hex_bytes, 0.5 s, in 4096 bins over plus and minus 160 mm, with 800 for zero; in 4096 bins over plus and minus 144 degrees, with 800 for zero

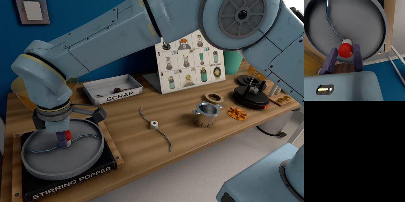R -177 359 314, 1 100 1, 31 0 -95, 42. Camera 440, 6 57 82, 99 -11 0

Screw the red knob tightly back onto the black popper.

8E178C7FD8037FB4AF69D
